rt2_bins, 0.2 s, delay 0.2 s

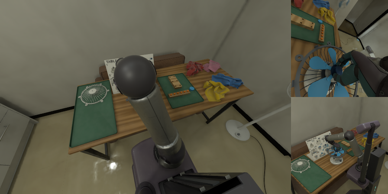R 460 7 183, 1 0 -100, -51 -86 0, 26, tips 18 28 124, 24 70 126, 6 67 124, -10 41 62, -22 40 56. Base. Camera 14 132 708, 59 -18 -79, -30 -95 0

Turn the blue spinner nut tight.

0 128 128 128 128 128 195 236 127 123 130 129 130 129 129 130 129 128 128 128 128 128 128 128 128 128
